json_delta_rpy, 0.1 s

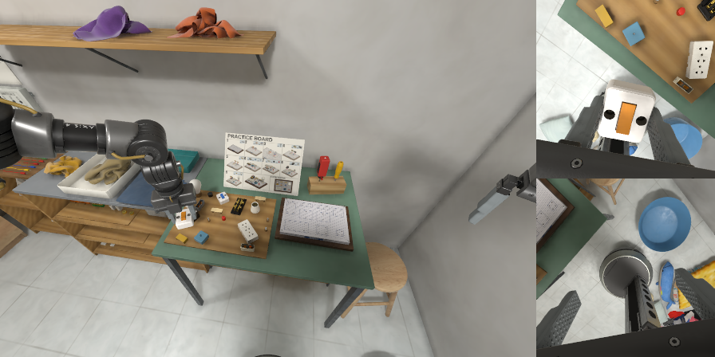R 309 -399 545, 0 0 -100, -64 -77 0, 110. L 519 277 294, 0 0 -100, 30 -95 0, 50. Base. Head 1 43. Camera 131 3 832, 73 1 -68, 1 -100 0

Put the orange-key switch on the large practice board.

{"right": {"position": {"x": -0.4, "y": 0.0, "z": 0.1}}, "left": {"position": {"x": 0.1, "y": -0.3, "z": -0.3}, "grip": 0.36}, "base": {"forward": 5.6, "left": -0.1, "turn_left": -1.8}}
